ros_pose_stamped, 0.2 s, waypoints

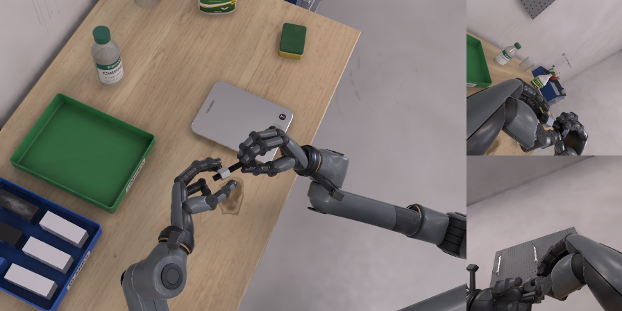R 480 201 267, -9 100 4, 53 2 85, 7, tips 17 37 122, 25 61 123, 6 61 123, -14 43 57. L 470 257 267, 22 -98 0, -96 -22 18, 35, tips 17 -21 124, 26 -73 125, 6 -72 124, -13 -40 66. Camera 88 456 1223, 39 -22 -89, -35 -93 8
right_pose: {position: {x: 0.4798, y: 0.2006, z: 0.2674}, orientation: {x: -0.158, y: -0.675, z: -0.683, w: 0.228}}
right_gripper: {position: 0.0072}
right_thumb: {thumb_x: 0.0174, thumb_y: 0.0374, thumb_z: 0.1224}
right_index: {index_x: 0.0248, index_y: 0.0614, index_z: 0.1235}
right_middle: {middle_x: 0.0056, middle_y: 0.0608, middle_z: 0.1227}
right_ring: {ring_x: -0.0136, ring_y: 0.0431, ring_z: 0.0568}
left_pose: {position: {x: 0.4703, y: 0.2568, z: 0.2666}, orientation: {x: 0.590, y: -0.388, z: 0.510, w: 0.490}}
left_gripper: {position: 0.0347}
left_thumb: {thumb_x: 0.0171, thumb_y: -0.0214, thumb_z: 0.1240}
left_index: {index_x: 0.0259, index_y: -0.0727, index_z: 0.1248}
left_middle: {middle_x: 0.0056, middle_y: -0.0724, middle_z: 0.1244}
left_ring: {ring_x: -0.0131, ring_y: -0.0403, ring_z: 0.0664}

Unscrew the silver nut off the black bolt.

right_pose: {position: {x: 0.4801, y: 0.2001, z: 0.2678}, orientation: {x: -0.133, y: -0.677, z: -0.692, w: 0.211}}
right_gripper: {position: 0.0010}
right_thumb: {thumb_x: 0.0194, thumb_y: 0.0574, thumb_z: 0.1144}
right_index: {index_x: 0.0248, index_y: 0.0496, index_z: 0.1191}
right_middle: {middle_x: 0.0046, middle_y: 0.0524, middle_z: 0.1191}
right_ring: {ring_x: -0.0135, ring_y: 0.0432, ring_z: 0.0568}
left_pose: {position: {x: 0.4699, y: 0.2567, z: 0.2670}, orientation: {x: 0.590, y: -0.388, z: 0.510, w: 0.491}}
left_gripper: {position: 0.0167}
left_thumb: {thumb_x: 0.0171, thumb_y: -0.0326, thumb_z: 0.1231}
left_index: {index_x: 0.0249, index_y: -0.0637, index_z: 0.1248}
left_middle: {middle_x: 0.0056, middle_y: -0.0644, middle_z: 0.1244}
left_ring: {ring_x: -0.0133, ring_y: -0.0401, ring_z: 0.0657}
